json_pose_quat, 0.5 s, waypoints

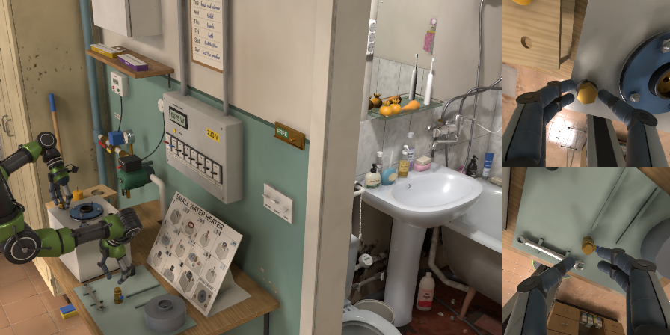R 457 -207 108, 0 0 -100, 37 -93 0, 32, tips 0 -25 146, 12 24 146, -12 24 147. L 517 203 224, 0 0 -100, 3 -100 0, 34, tips 0 26 145, 12 -24 146, -12 -25 147. Base. Camera -408 -1610 1207, 68 62 -40, 67 -74 1
{"right": {"position": [0.457, -0.207, 0.108], "rotation": [0.001, 0.983, 0.186, -0.002], "gripper": 0.032, "thumb": [0.000, -0.025, 0.146], "index": [0.012, 0.024, 0.146], "middle": [-0.012, 0.024, 0.147]}, "left": {"position": [0.517, 0.203, 0.224], "rotation": [0.001, -1.000, -0.016, 0.001], "gripper": 0.034, "thumb": [0.000, 0.026, 0.145], "index": [0.012, -0.024, 0.146], "middle": [-0.012, -0.025, 0.147]}, "base": [0.000, 0.000, 0.000]}

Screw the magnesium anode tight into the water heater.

{"right": {"position": [0.456, -0.207, 0.109]}, "left": {"position": [0.514, 0.202, 0.225], "rotation": [0.001, -0.844, -0.537, 0.002], "gripper": 0.027, "thumb": [0.000, 0.023, 0.145], "index": [0.012, -0.021, 0.146], "middle": [-0.012, -0.020, 0.147]}}
